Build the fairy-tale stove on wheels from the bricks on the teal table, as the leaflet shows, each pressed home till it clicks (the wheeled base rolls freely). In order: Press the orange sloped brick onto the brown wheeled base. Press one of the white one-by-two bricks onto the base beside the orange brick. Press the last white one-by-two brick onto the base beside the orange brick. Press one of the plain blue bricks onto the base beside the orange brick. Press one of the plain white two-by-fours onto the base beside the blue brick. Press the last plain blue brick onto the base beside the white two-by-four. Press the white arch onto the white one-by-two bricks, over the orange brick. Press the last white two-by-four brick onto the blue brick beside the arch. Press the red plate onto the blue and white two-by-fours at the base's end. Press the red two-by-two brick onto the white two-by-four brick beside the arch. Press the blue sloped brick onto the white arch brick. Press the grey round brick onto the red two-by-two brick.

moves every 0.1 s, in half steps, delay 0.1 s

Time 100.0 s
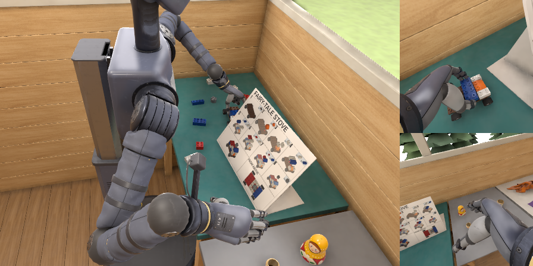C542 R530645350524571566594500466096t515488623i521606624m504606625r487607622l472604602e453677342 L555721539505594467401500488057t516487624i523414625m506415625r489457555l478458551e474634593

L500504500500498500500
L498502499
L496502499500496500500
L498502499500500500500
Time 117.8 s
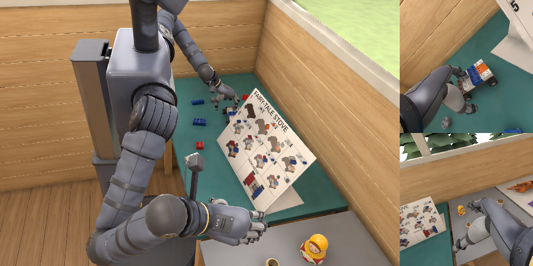C542 R529645349524571567594500466096t515488623i521606624m504606625r487607622l472604602e453677342 L544720544504600500401504488070t515497624i524412625m506412624r490459566l479460559e470632593

L497550510501498511500m500496502
L498552509512498517500i500494500
L499550507506498518500i500494501m501494503
L497544510498498519500i501493501
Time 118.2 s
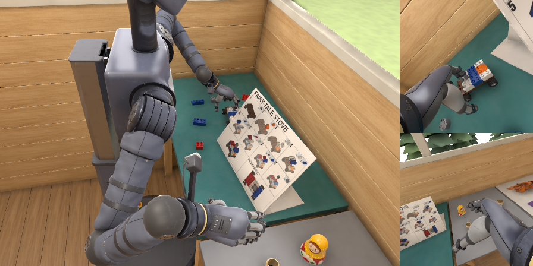C542 R529645349524570567594500466096t515488623i521606624m504606625r487607622l472604602e453677343 L544720544508600502401508488069t515497624i523413624m506413624r490459566l478461559e471633593

L497504513496498517500i501492501m501493503
L498464512i501492501m501493503
L505448507m501495502
L500450500i500501500m500501499
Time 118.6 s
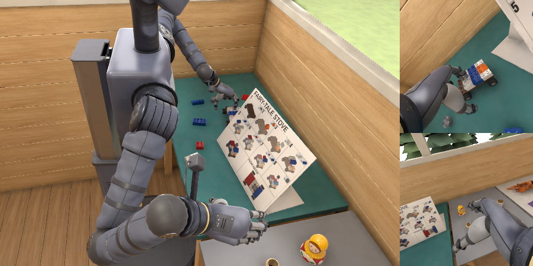C542 R530645350524571566594500466096t515488623i521606624m504606625r487607622l472604602e453677342 L543718545503600500401503488076t515497624i524406626m506407627r490459566l478461559e468630594

L495468496i500504500m500504499
L498484499i500504499
L502496501i500502500m500502499
L503500502499500502500
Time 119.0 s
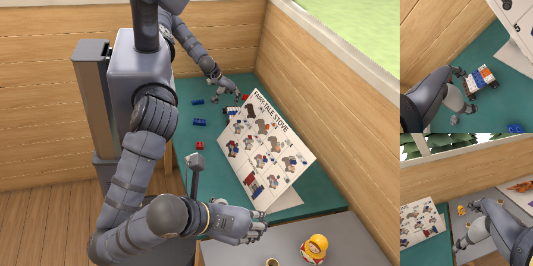C542 R530645349524571566594500466096t515488623i521606624m504606625r487607622l472604602e453677342 L543710545501600501401501488074t515497624i524409625m507409626r490459566l478461559e466627594

hold
L498500499
L496498499t500504500i500497500m500496500
L490484497493502499500
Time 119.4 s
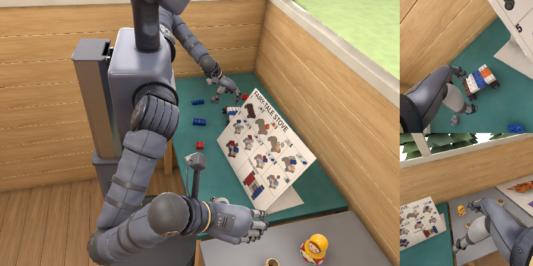C542 R530645350524571566594500466096t515488623i521606624m504606625r487607622l472604602e453677342 L543710545500600500401500488073t515497624i524409626m507409625r490459566l478461559e466627594

L483468496486506499500t500503500
L469464493477508497500
L461470492468510498500
L458480489464512500500e440456488
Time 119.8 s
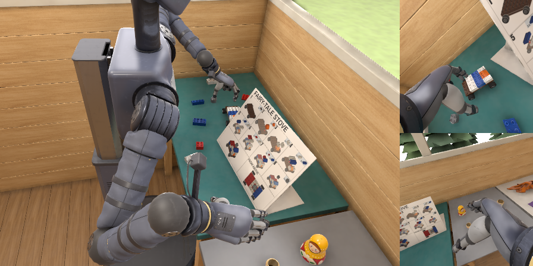C542 R530645350524571566594500466096t515488623i521606624m504606625r487607622l472604602e453677342 L538704544501599487400500492080t515501624i524406626m507406625r490459566l478461559e456618593

L462488490466514498500
L469496493471510498500
L475502496479508501500
L478504495482506501500
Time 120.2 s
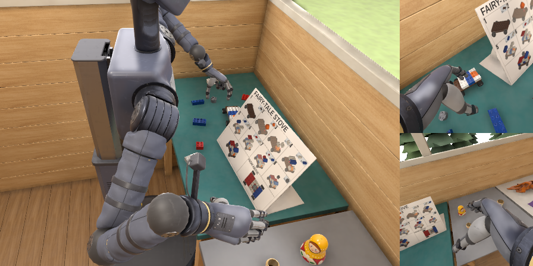C542 R530645350524571566594500466096t515488623i521606624m504606625r487607622l472604602e453677342 L531701541500594467400500500080t515501624i524406626m507406625r490459566l478461559e449612591

L479504494482506501500
L475508493484504500500
L469518491486504502500
L463522488486504502500e543474501
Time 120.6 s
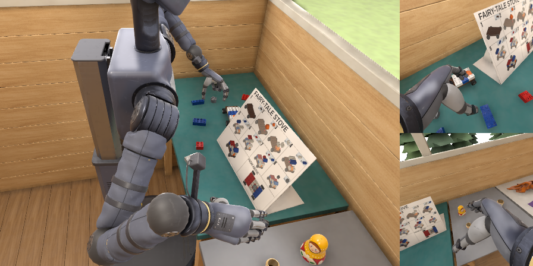C542 R530645350524571566594500466096t515488623i521606624m504606625r487607622l472604602e453677342 L527702539498590456400500504080t515501624i524406626m507406625r490459566l478461559e453604591

L458524485486506502500
L456534485490504500500
L454552484
L462558487
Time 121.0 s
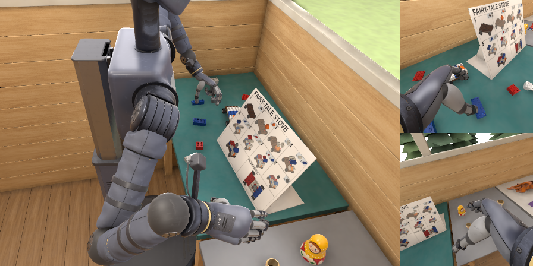C542 R530645350524571566594500466096t515488623i521606624m504606625r487607622l472604602e453677342 L518707536497585448400500507080t515501624i524406626m507406625r490459566l478461559e460602591

L475554490
L487542494
L495528496
L497514500
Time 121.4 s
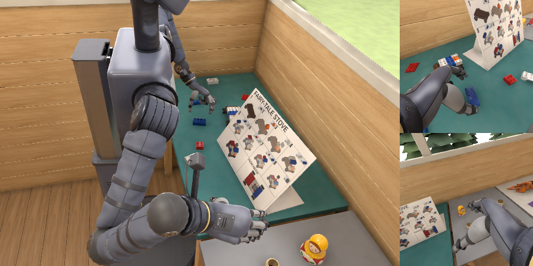C542 R530645350524571566594500466096t515488623i521606624m504606625r487607622l472604602e453677342 L512718534497585447400501507080t515501624i524406626m507406625r490459566l478461559e459613593

hold
hold
hold
L501502498
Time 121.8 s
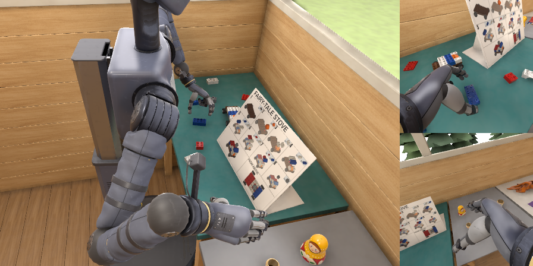C542 R530645350524571566594500466096t515488623i521606624m504606625r487607622l472604602e453677342 L512720534497585447400500507080t515501624i524406626m507406625r490459566l478461559e459614593

L501512493
L502524488499500502500
L502534488
L500538490t500499500
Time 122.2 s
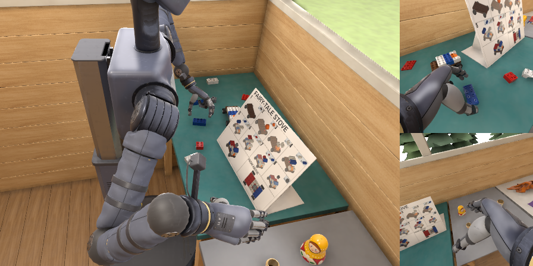C542 R530645350524571566594500466096t515488623i521606624m504606625r487607622l472604602e453677342 L512723533496585447400500507080t515501624i524406626m507406625r490459566l478461559e460617593

L499534494t500494501i499502500m500503500
L498526499t500496500
L500518500t500493500i500503500m500504500
L500510500t501482500i500509501m499509500r500500498l501499498
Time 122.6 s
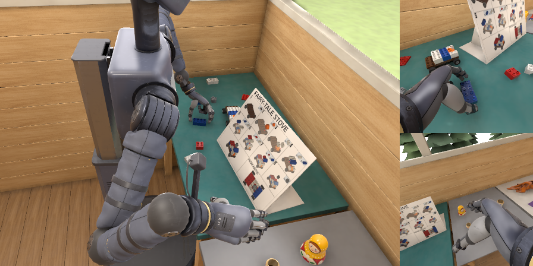C542 R530645350524571566594500466096t515488623i521606624m504606625r487607622l472604602e453677342 L512730532496585447400500507074t515497625i523408626m507408625r490459566l478461559e461625594

Lt500497500i500502500m500503500r500501500l501500500
Lt500505500m500500501
Lt500498499i500500499m500503500r500500501
Lt501480497i500508500m499510499r500499498l500500499
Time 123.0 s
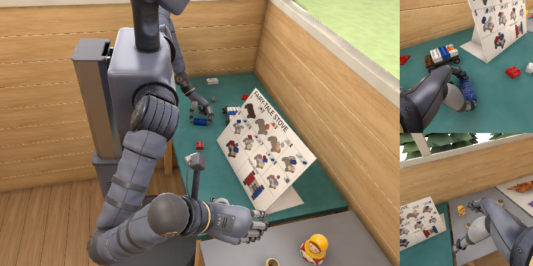C542 R530645350524571566594500466096t515488623i521606624m504606625r487607622l472604602e453677342 L512731531496585447400500507065t515491625i523411626m507411625r490460565l479461559e462626594

Lt502464493i499515500m499517497r500500497l500500497
Lt503464491i499518499m499520496r500500497
L500500500t503464491i499520498m499522496r500500497l501499497
L500492500r500500497
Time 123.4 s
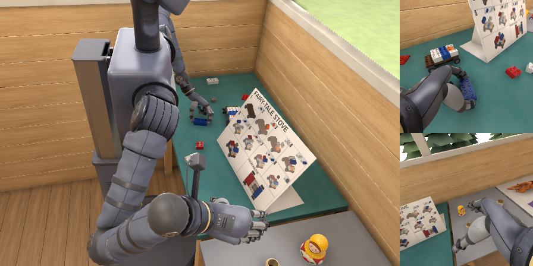C542 R530645350524571566594500466096t515488623i521606624m504606625r487607622l472604602e453677342 L512731531496585447400500507058t515486624i524413626m507413625r490460563l479461557e462626594

L500480500t503464490r500500497l501499498
L502464501t503463490r500500497l500500498
L501456498500502500500
L501458498r500499497l500500498
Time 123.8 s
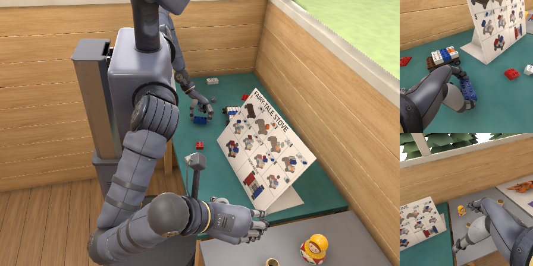C542 R530645350524571566594500466096t515488623i521606624m504606625r487607622l472604602e453677342 L512727532496585447400500507058t515486624i524414625m507414625r490460560l479460554e461622594

L500466500
L500480500
Lr499499499l500499499
hold
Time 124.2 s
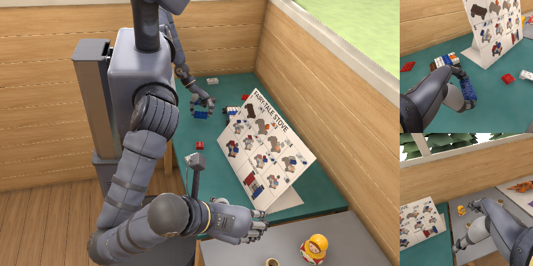C542 R530645350524571566594500466096t515488623i521606624m504606625r487607622l472604602e453677342 L512720532496585447400500508058t515487624i524414625m507414625r490459557l479460552e460615593

hold
L512494484r500498499l500499499
L527488473497498498500
L548484485492498494500
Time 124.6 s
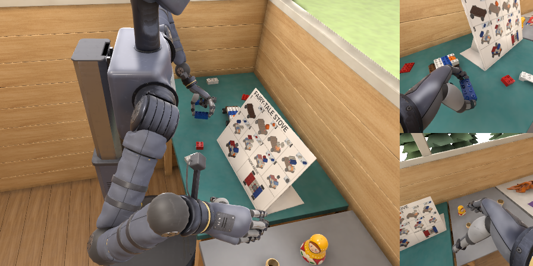C542 R530645350524571566594500466096t515488623i521606624m504606625r487607622l472604602e453677342 L514719529496585447400500508058t515487624i524414625m507414625r490457556l478459551e460616593

L568482508487498490500
L575484531484498488500
L569488548484496488500
L566490558488492493500
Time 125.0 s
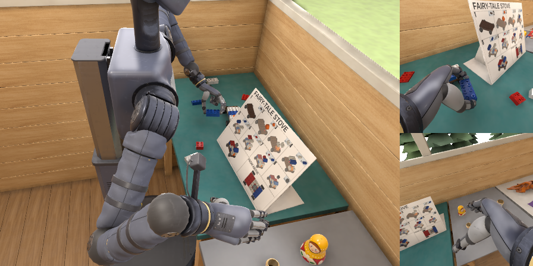C542 R530645350524571566594500466096t515488623i521606624m504606625r487607622l472604602e453677342 L528715532503579439401508506058t515487624i524414625m507414625r490457556l478458551e461620594

L567490566494488498500
L564490567503486502500
L558492562511486509500
L552494557513486513500
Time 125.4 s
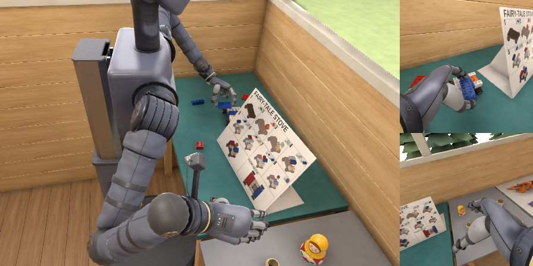C542 R530645350524571566594500466096t515488623i521606624m504606625r487607622l472604602e453677342 L542713546509578439400509498057t515487624i524414625m507414625r490457556l478458551e463622594

L545494549511488512500
L539494541509492507500e512506502
Re501502498 L534496535508494506500e513504500
L520500513506494505500
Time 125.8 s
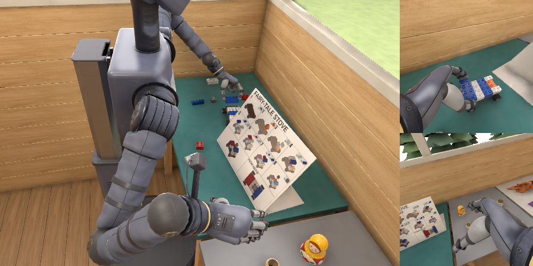C542 R530645350524571566594500466096t515488623i521606624m504606625r487607622l472604602e453677342 L551713556507584445400502491057t515487624i524414625m507414625r490457556l478458551e464622594

L506502492
L501506486502498501500
L499512494
L497514500e500510500
